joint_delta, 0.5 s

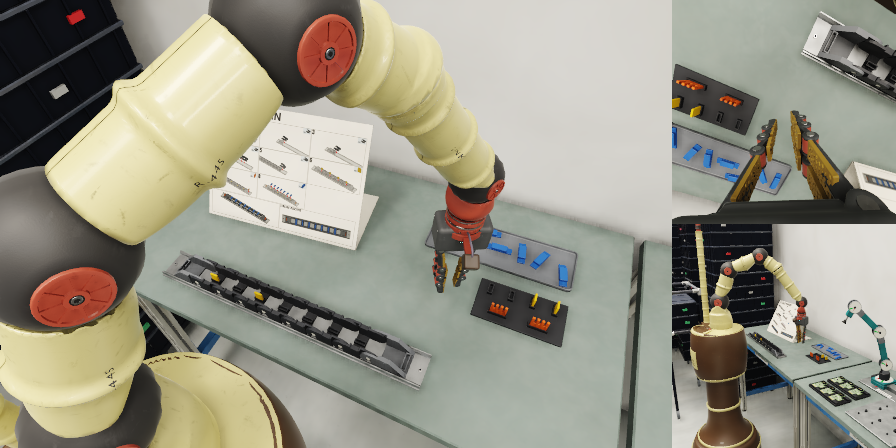R joints 27 21 36 87 2 36 -55, 538 -253 101, 0 2 -100, -45 89 2, 22. Torso joints 313. Base. Camera 37 -313 824, 56 35 -75, 45 -89 -8

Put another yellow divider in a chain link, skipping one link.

R577652425321490595668500
